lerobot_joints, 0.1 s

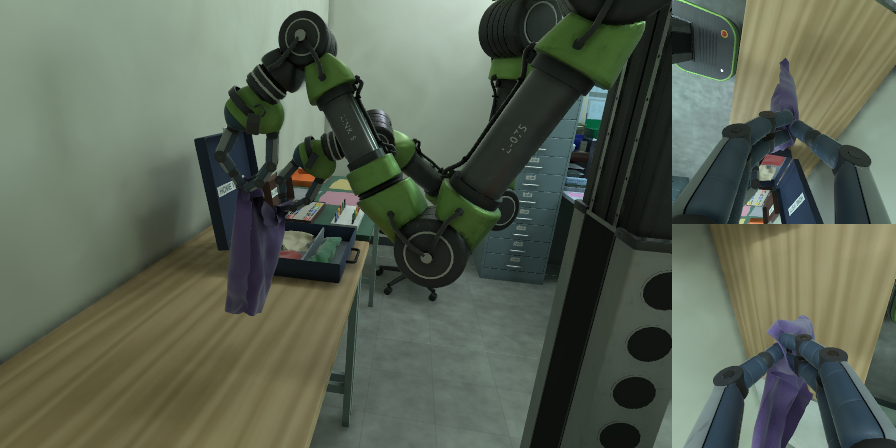R joints -29 -5 129 -31 -60 -151, 524 -64 1114, 50 3 -86, -86 1 -50, 0, tips 0 -6 145, 12 3 147, -12 0 146. L joints -15 19 129 -15 -103 -158, 537 118 1199, 12 -10 -99, 97 24 10, 0, tips 0 16 143, 12 1 145, -12 2 144. Torso joints 745. Base. Camera 291 768 1356, 14 -94 -31, -99 -16 5
{"right_j1.pos": -29.5, "right_j2.pos": -5.2, "right_j3.pos": 129.5, "right_j4.pos": -31.3, "right_j5.pos": -60.3, "right_j6.pos": -150.8, "right_grip.pos": 0, "right_thumb_x.pos": 0.0, "right_thumb_y.pos": -6.3, "right_thumb_z.pos": 145.5, "right_index_x.pos": 11.5, "right_index_y.pos": 2.8, "right_index_z.pos": 146.8, "right_middle_x.pos": -11.5, "right_middle_y.pos": 0.4, "right_middle_z.pos": 146.4, "left_j1.pos": -15.1, "left_j2.pos": 18.7, "left_j3.pos": 129.0, "left_j4.pos": -15.3, "left_j5.pos": -103.1, "left_j6.pos": -158.5, "left_grip.pos": 0, "left_thumb_x.pos": 0.0, "left_thumb_y.pos": 15.9, "left_thumb_z.pos": 143.0, "left_index_x.pos": 11.5, "left_index_y.pos": 1.0, "left_index_z.pos": 144.8, "left_middle_x.pos": -11.5, "left_middle_y.pos": 1.6, "left_middle_z.pos": 144.0, "t1.pos": 745.4, "forward.pos": 0.0, "left.pos": 0.0, "turn_left.pos": 0.0}

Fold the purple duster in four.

{"right_j1.pos": -25.8, "right_j2.pos": -2.0, "right_j3.pos": 131.1, "right_j4.pos": -23.8, "right_j5.pos": -68.9, "right_j6.pos": -154.6, "right_grip.pos": 0, "right_thumb_x.pos": 0.0, "right_thumb_y.pos": 24.4, "right_thumb_z.pos": 125.4, "right_index_x.pos": 11.5, "right_index_y.pos": -22.5, "right_index_z.pos": 132.4, "right_middle_x.pos": -11.5, "right_middle_y.pos": -23.1, "right_middle_z.pos": 131.8, "left_j1.pos": -15.7, "left_j2.pos": 17.2, "left_j3.pos": 128.9, "left_j4.pos": -15.6, "left_j5.pos": -102.2, "left_j6.pos": -159.9, "left_grip.pos": 0, "left_thumb_x.pos": 0.0, "left_thumb_y.pos": -9.0, "left_thumb_z.pos": 129.6, "left_index_x.pos": 11.5, "left_index_y.pos": 21.1, "left_index_z.pos": 132.7, "left_middle_x.pos": -11.5, "left_middle_y.pos": 19.1, "left_middle_z.pos": 133.4, "t1.pos": 745.4, "forward.pos": -0.1, "left.pos": 0.1, "turn_left.pos": 0.0}
